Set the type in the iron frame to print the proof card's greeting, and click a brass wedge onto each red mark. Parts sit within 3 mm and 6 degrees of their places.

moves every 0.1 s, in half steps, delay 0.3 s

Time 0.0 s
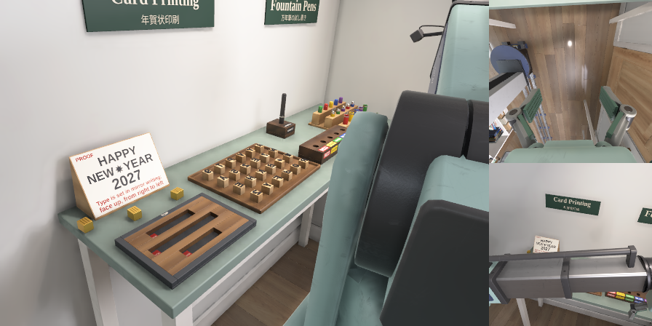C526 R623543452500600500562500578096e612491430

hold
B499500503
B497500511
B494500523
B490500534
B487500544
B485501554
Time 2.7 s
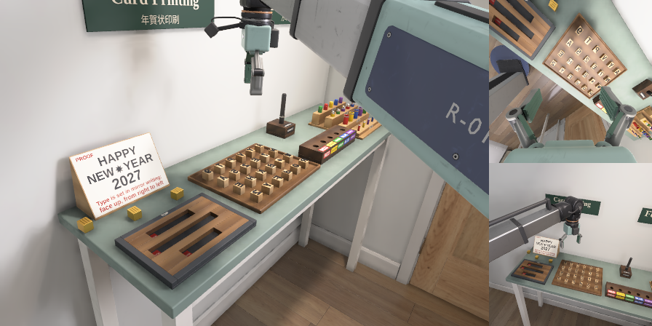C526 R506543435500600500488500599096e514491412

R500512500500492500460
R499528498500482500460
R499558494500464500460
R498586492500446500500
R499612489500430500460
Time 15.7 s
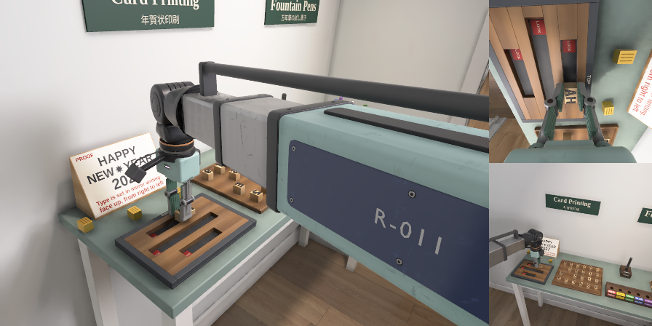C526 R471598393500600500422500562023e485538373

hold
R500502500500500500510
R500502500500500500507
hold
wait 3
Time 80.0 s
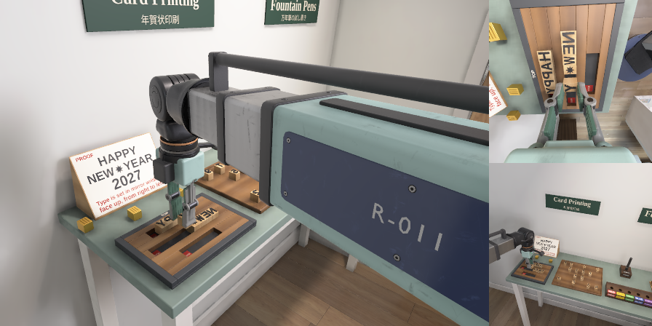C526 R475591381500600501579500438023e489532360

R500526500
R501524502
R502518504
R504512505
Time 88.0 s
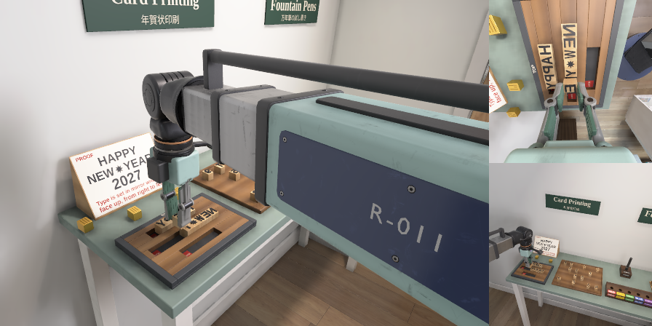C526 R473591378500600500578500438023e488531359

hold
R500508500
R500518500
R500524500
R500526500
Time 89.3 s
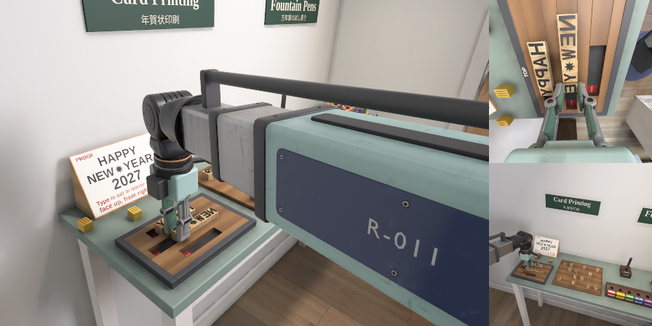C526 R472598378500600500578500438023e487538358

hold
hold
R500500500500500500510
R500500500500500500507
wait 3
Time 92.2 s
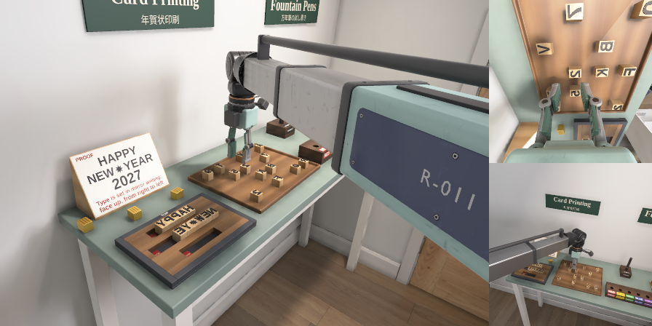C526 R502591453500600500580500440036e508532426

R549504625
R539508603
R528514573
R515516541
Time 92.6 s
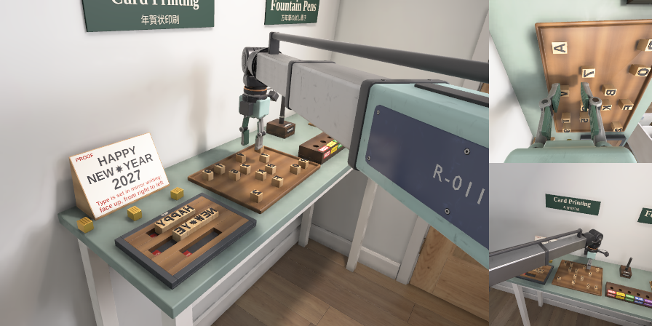C526 R510591475500600500581500441036e515533448

R507512519
hold
hold
hold
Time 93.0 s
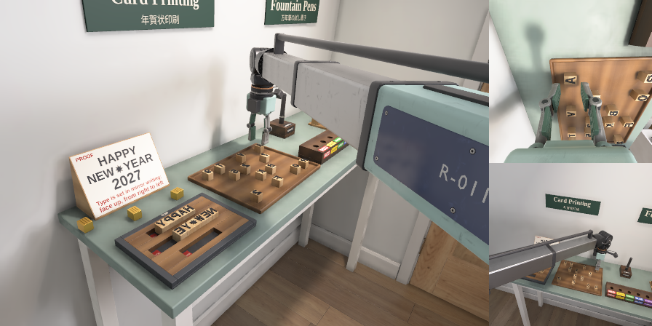C526 R515593487500600500581500441036e520534462

hold
R499516498500498500500
R499528498
R499532498
R499522498
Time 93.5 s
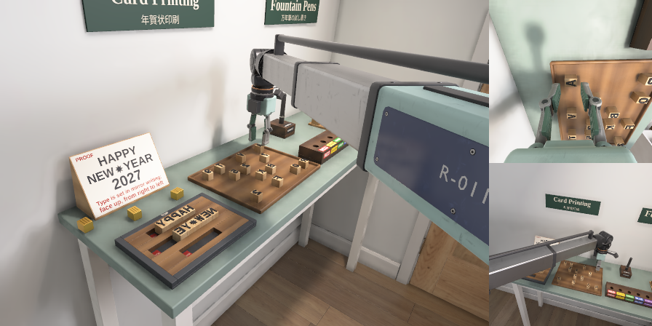C526 R515593487500600500581500441036e520535463

hold
R500504500
R500502500500500500464
hold
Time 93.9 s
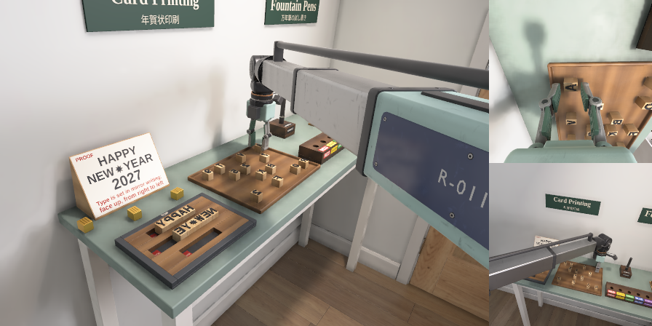C526 R515598487500600500581500442036e520539462

hold
hold
hold
hold
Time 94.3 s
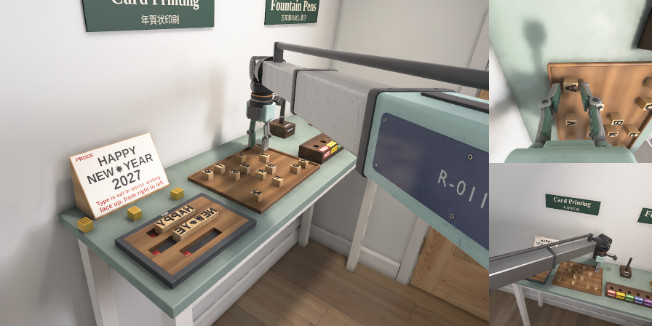C526 R515598487500600500581500442030e520539462

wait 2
R500488500
R498474496
R492454479
R483446455
R469454422
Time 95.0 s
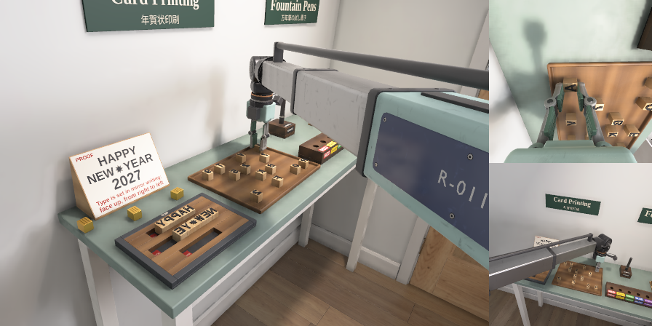C526 R515598487500600500581500442023e520539462

R459472396500502500500
R453486379
R451496370
R447498368
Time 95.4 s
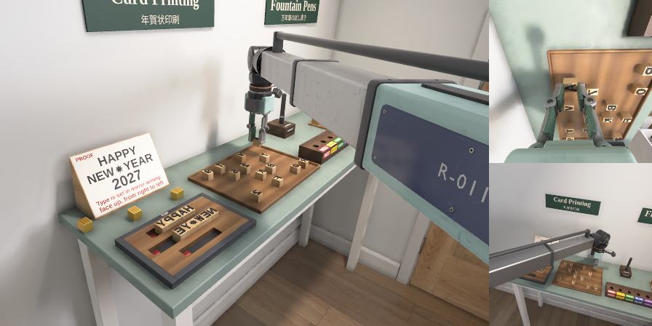C526 R513590481500600500581500442023e518532456

R447500368498502501500
R447500368
R448500370
R448500370
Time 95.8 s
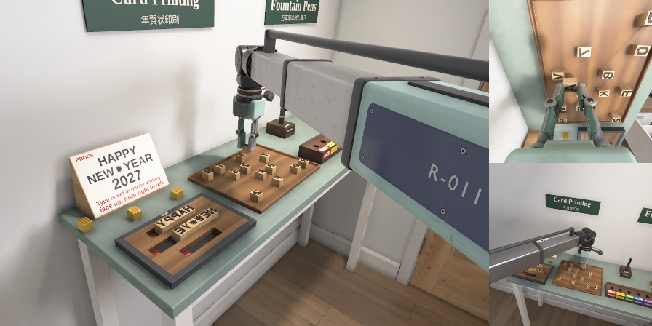C526 R505589460500600501581500441023e511531436

R448500370500502500500
R448500370
R447500368
R450500369
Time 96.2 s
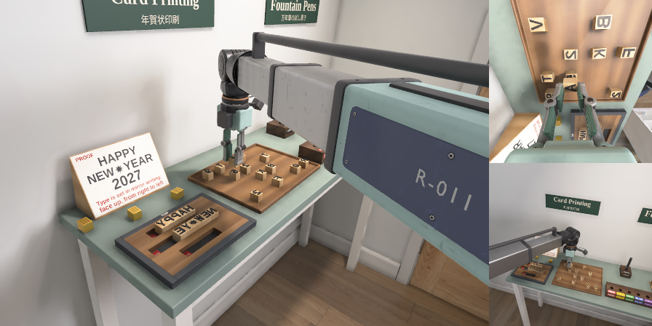C526 R496589439500600500580500440023e504531415

R450500369498502501500
R447500368
R447500368498502501500
R447500368
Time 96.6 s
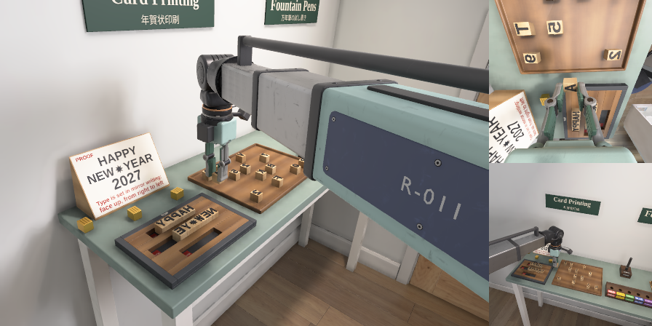C526 R487589417500600501580500440023e497530394

R449500371500502500500
R453504379
R458506389
R469512417
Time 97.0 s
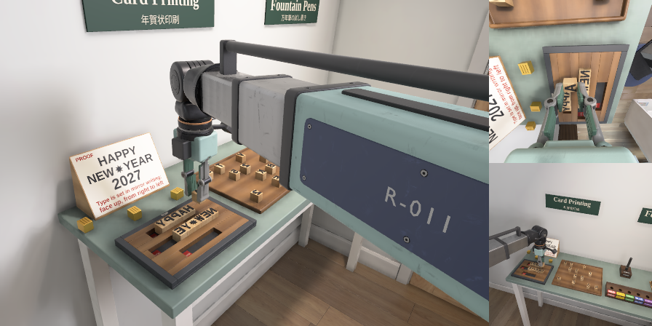C526 R478589396500600500579500439023e491530374

R480514445
R489512472
hold
hold
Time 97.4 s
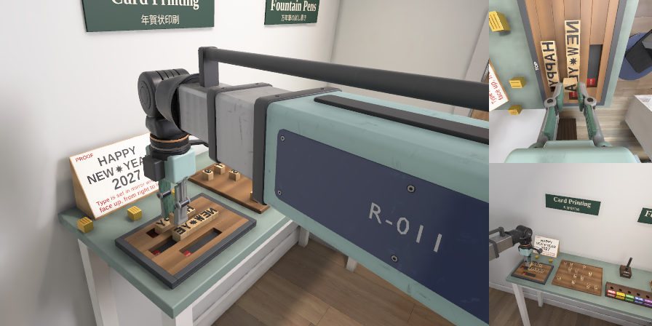C526 R471590377500600501579500439023e486531357

hold
hold
R499510498
R499520498
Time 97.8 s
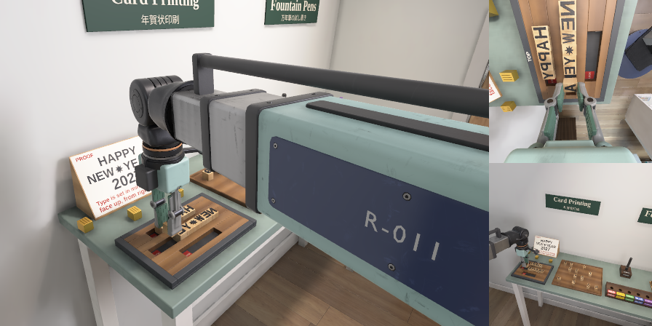C526 R469591374500600500579500438023e485532354

R499526498
R500528500
R501526502
R501522502
R502518504
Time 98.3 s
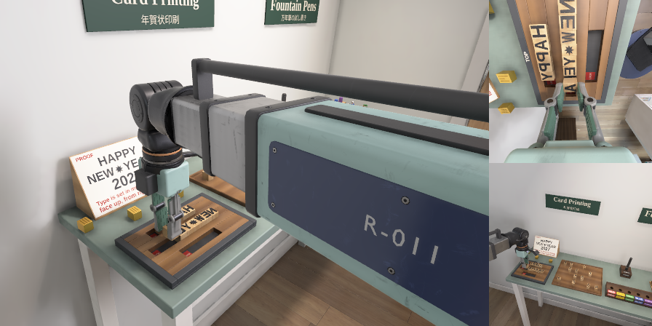C526 R469594374500600500579500438023e485534354

R504514505
hold
hold
R501502502
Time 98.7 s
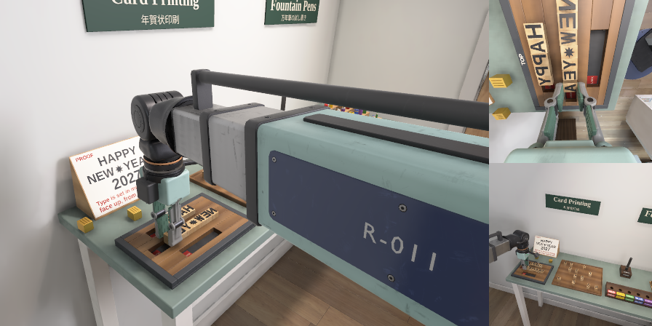C526 R469597374500600500579500438023e485537354

hold
hold
R500502500500502500510
R500502500500502500507
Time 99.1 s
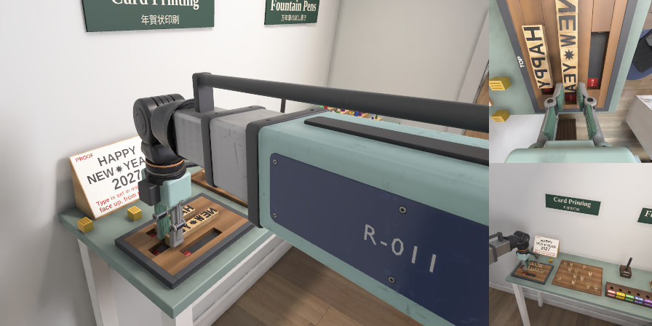C526 R470598374500600500579500439023e485538355

hold
hold
R500492500
R500480500
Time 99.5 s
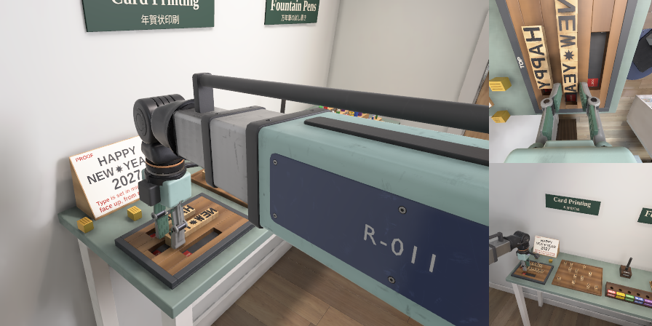C526 R470599374500600500578500438031e485538355

R511466513
R530456534
R553460563500498500506
R573474587
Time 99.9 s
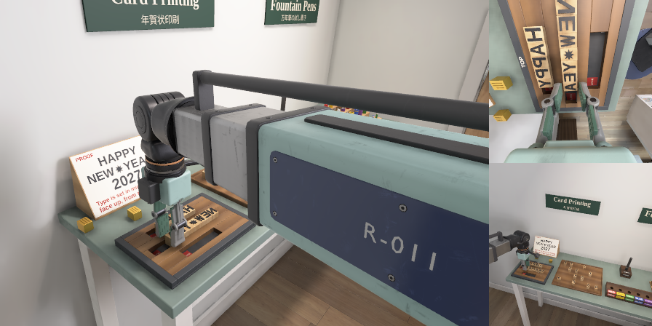C526 R470597374500600500578500438030e485537355

R587488602
R593496611
R597498613
R597500613
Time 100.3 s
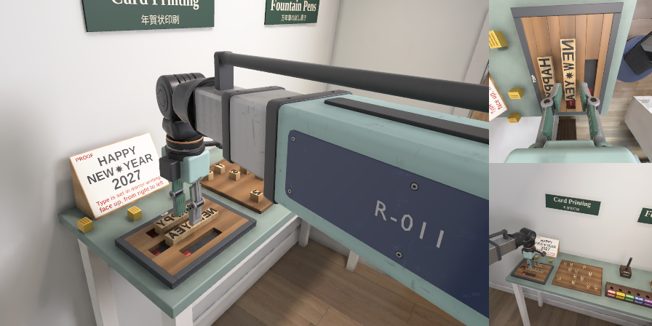C526 R479591385500600500579500438035e491532362

R597500613
R597500613
R597500613
R596500611
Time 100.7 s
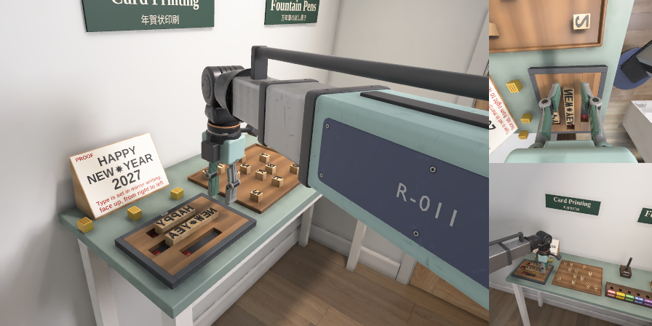C526 R494591403500600500579500439036e503532378

R596500611
R595500614
R595500614500498500500
R595502614
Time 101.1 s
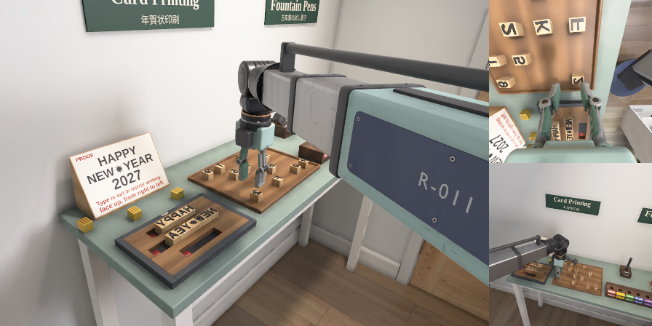C526 R510591422500600500579500439036e516532396

R597500613
R597500613
R592502609
R587504602
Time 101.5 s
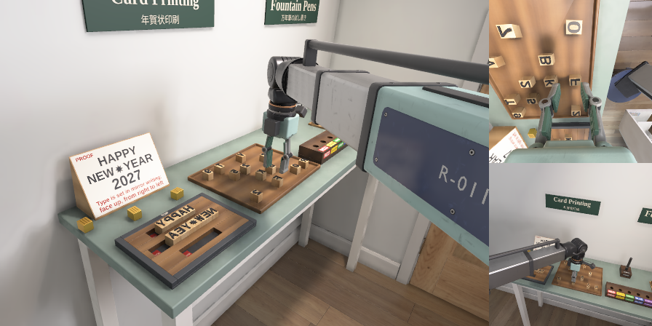C526 R524591438499600500579500439036e529532414

R572510585
R551516560
R530516534
R514512515
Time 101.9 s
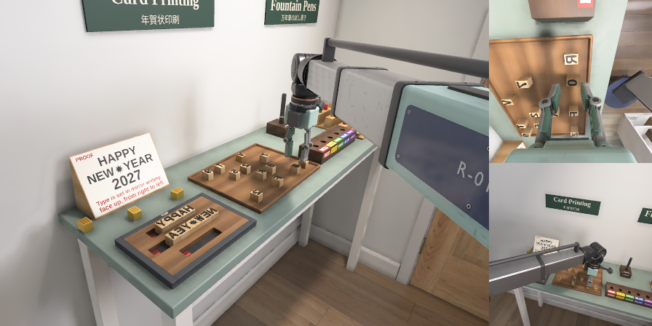C526 R541591458499600500579500439036e543533431

hold
hold
hold
hold
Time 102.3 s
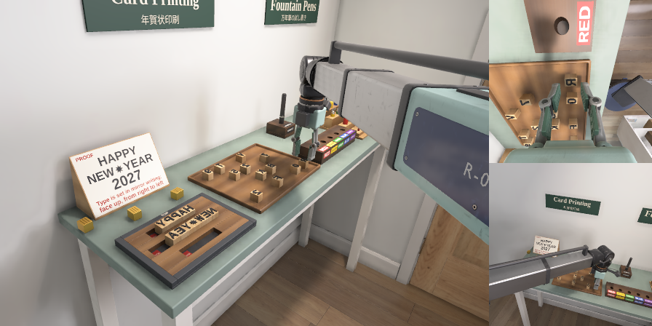C526 R546593464500600500579500439036e548535439

R499514498
R499528498
R499530498
R500522500
hold
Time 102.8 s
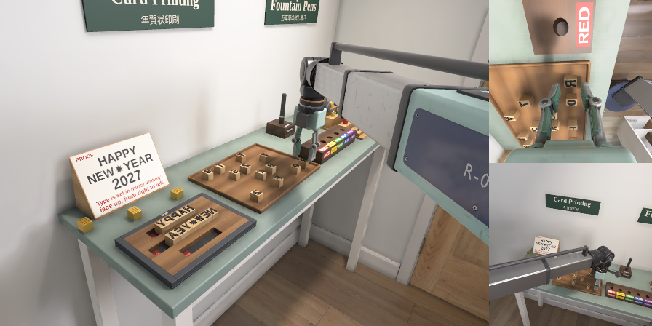C526 R547594464500600500579500439036e549535439

hold
R500502500
R500500500500498500464
hold
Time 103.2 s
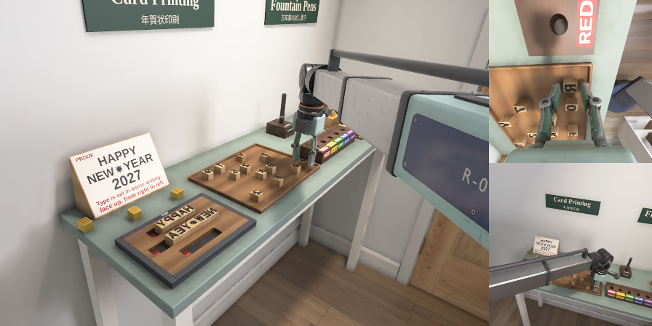C526 R547598463500600500579500439036e548539439

R500500500
hold
hold
hold
hold
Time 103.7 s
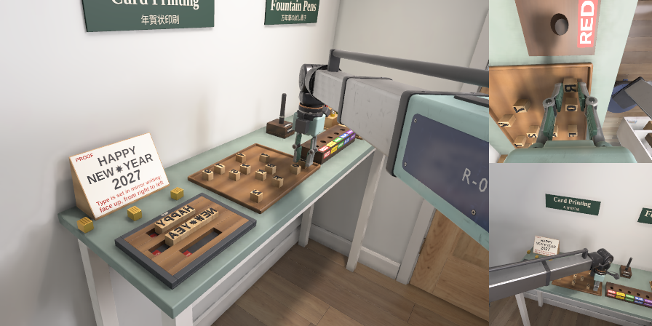C526 R547598463500600500580500440023e548539439

hold
R500488500
R498474496
R487456482
R469446464
R445454436
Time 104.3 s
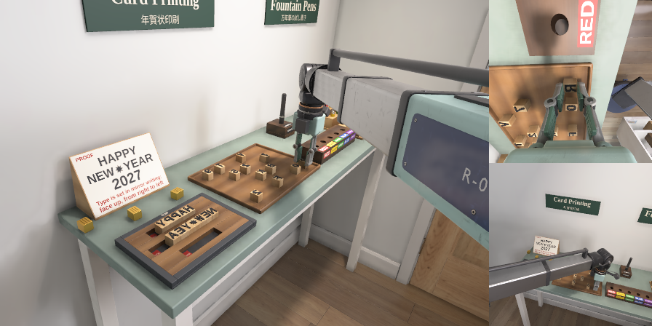C526 R547597463500600500580500440023e548539439

R427470413
R414486399500502500500
R410494392
R408498391
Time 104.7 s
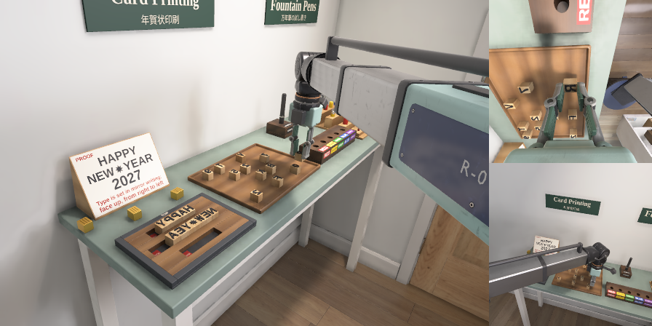C526 R541590457500600500580500440023e545532434

R408500391
R408500391500500500500
R410500390
R410500390
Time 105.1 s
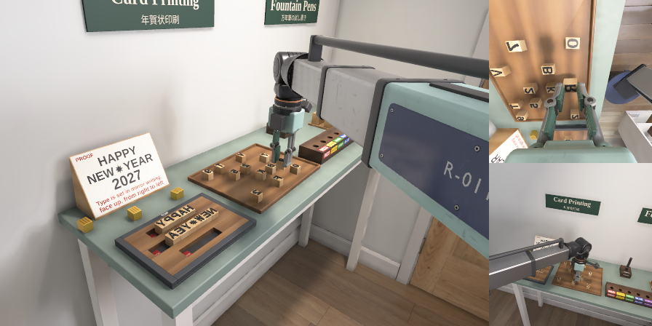C526 R526589440500600500579500439023e532530417

R410500390
R409500393
R408500391
R408500391498502501500
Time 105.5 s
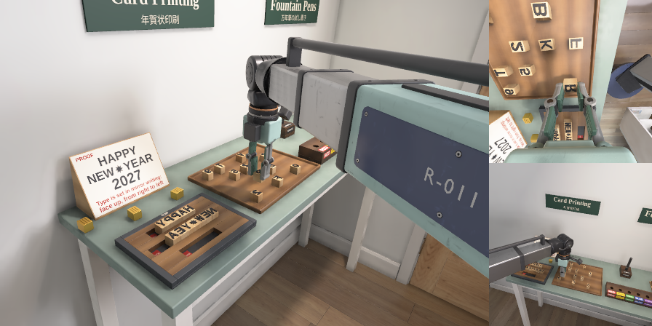C526 R513589424500600501579500439023e519530400

R410502390
R410502390
R410500390
R408500391
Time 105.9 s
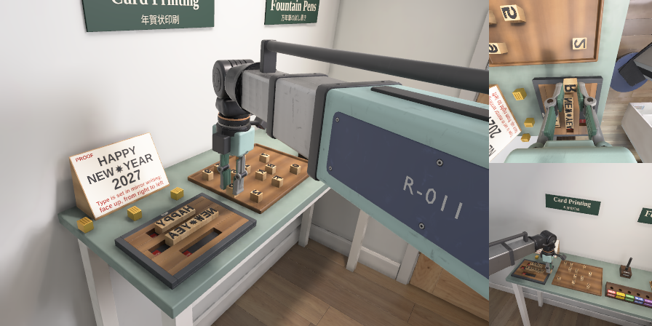C526 R495589404500600500579500439023e507530383

R410500392
R416502399
R424506408
R442512430
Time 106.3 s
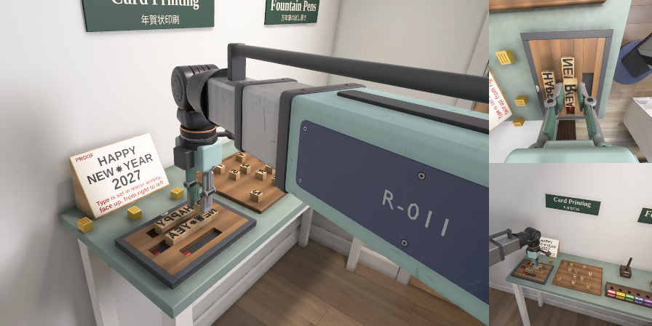C526 R482589388501600500579500438023e495530367

R460516455
R480512476
hold
hold
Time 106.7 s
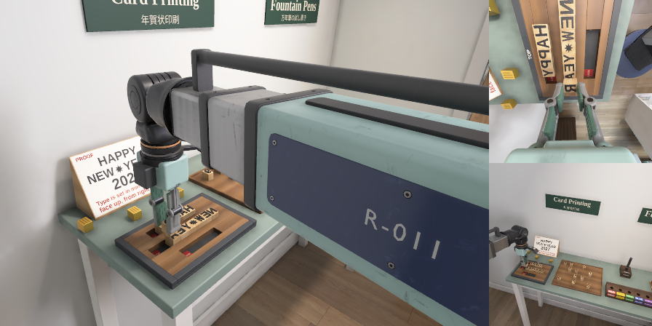C526 R468590372500600500579500438023e485531354

hold
hold
R500510500
R500518500
R500526500
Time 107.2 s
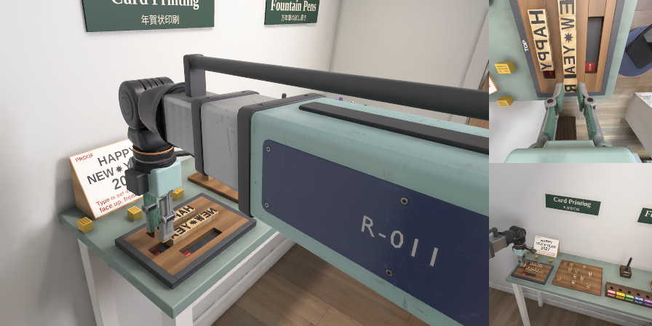C526 R467591370500600500579500438023e483532351

R501526502
R501526502
R501522502
R502518504
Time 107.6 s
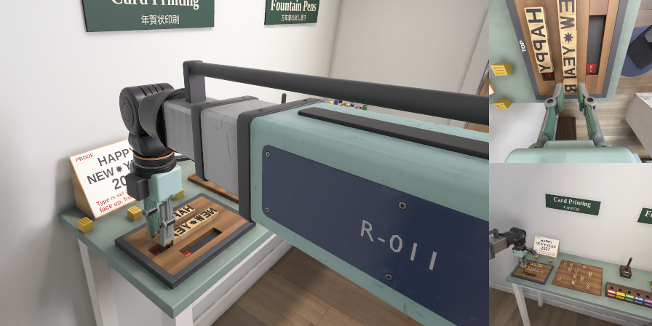C526 R467593370500600500579500438023e483534351

R503514505
hold
hold
R503502501
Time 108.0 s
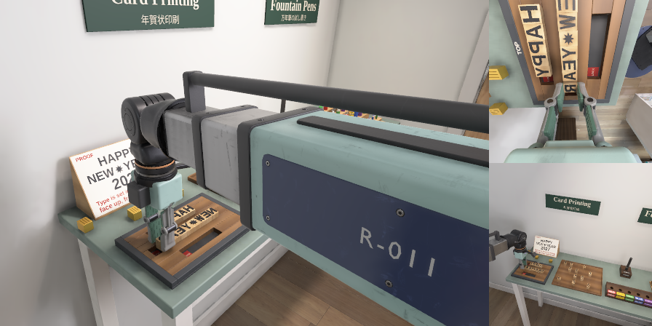C526 R467598371500600500579500438023e483537352

hold
hold
R500502500500502500510
R500502500500502500507
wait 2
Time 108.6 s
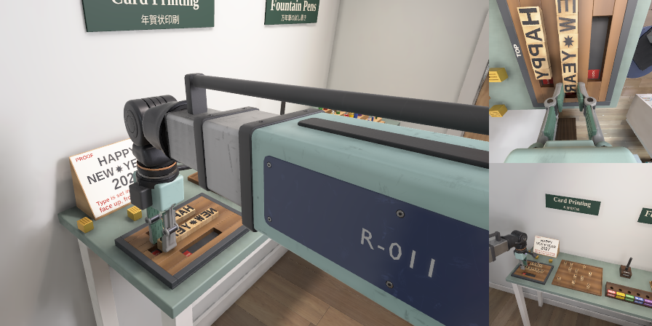C526 R467598371500600500579500438023e483538352

R500494500
R500482500
R510468511
R526458527
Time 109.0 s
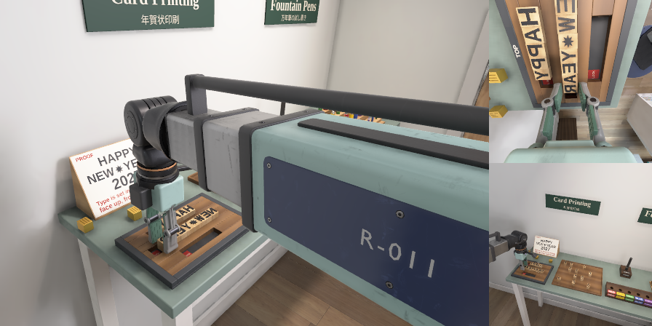C526 R467598371500600500578500438030e483538352

R549460552500498500506
R570472573
R585486590
R592494598502498499500
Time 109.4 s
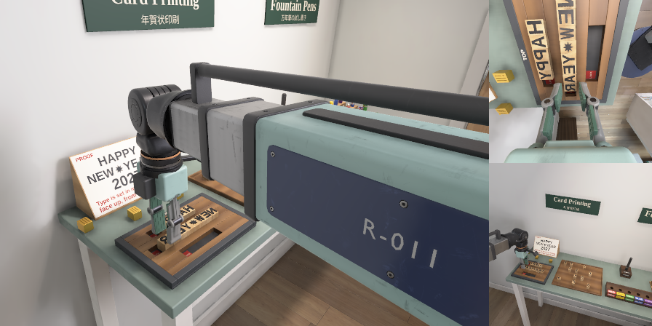C526 R469594373500600500578500438030e484535353

R595498601
R595500601
R598500602
R598500602500498500500
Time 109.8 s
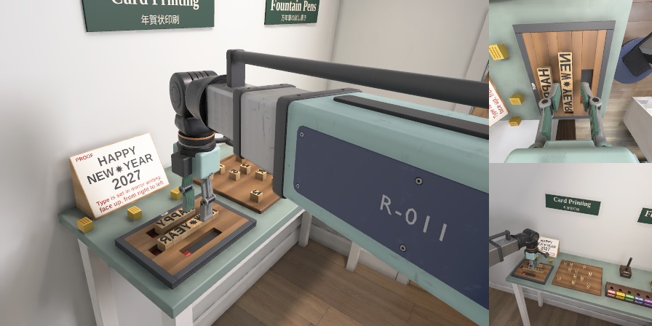C526 R483591388500600500579500439036e495532365

R593502597
R585506590
R569510573
R548516550
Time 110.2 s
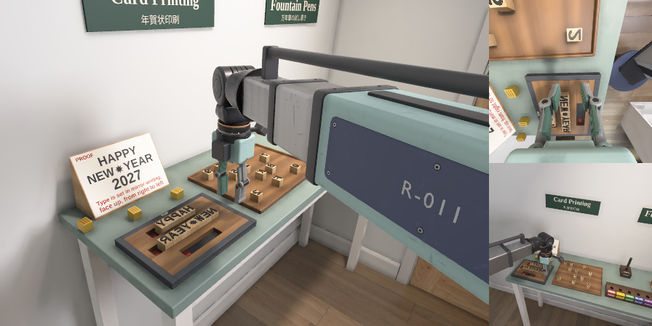C526 R499591404499600500580501439036e508532379

R527516529501498497500
hold
hold
hold
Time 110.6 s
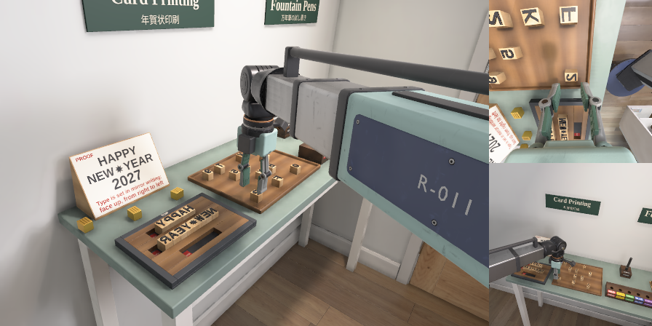C526 R509592415499600500580501440036e518533391

hold
R499516498
R501530497500498500500
R501532497
R502522499
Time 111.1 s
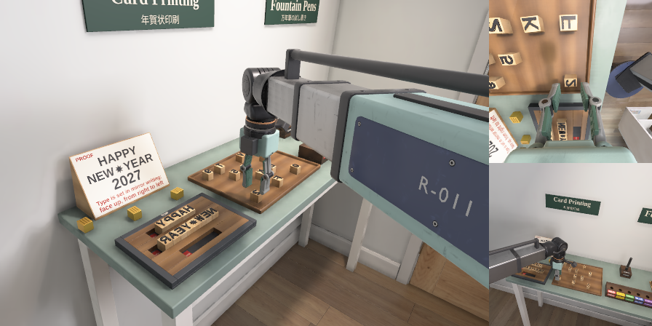C526 R511594417500600500580500440036e518534393

R500510500
R500504500
hold
R500500500500500500464
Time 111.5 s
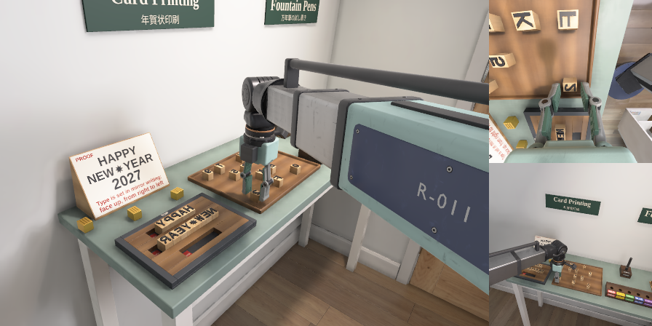C526 R511598416500600500581500441036e518538393

R500500500
hold
hold
hold
hold
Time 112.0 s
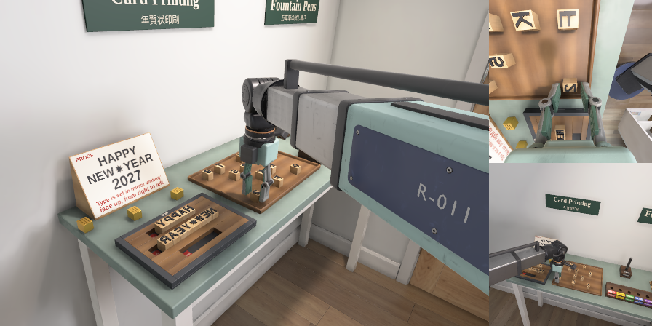C526 R511598416500600500581500441036e519538393

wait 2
R500488500
R498474496
R488456479
R473446458
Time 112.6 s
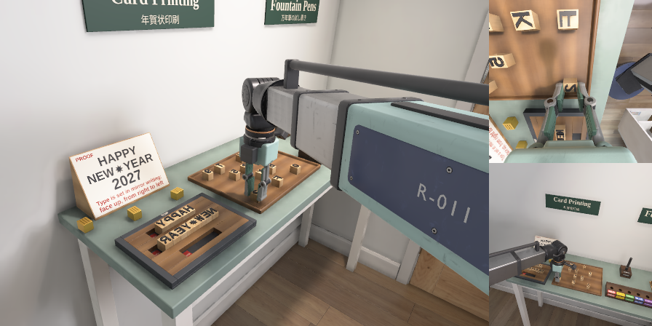C526 R511598416500600500581500441023e519538393

R454454427500502500500
R440470402501504502500
R429488385
R428498382500504500500
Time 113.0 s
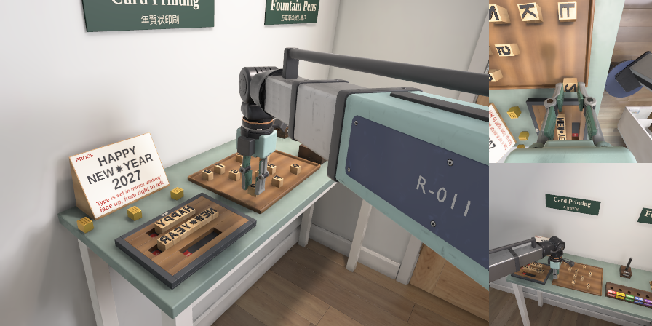C526 R509593414500600500581500441023e517534390

R430502387498504501500
R437506397
R453510421498502501500
R469514449
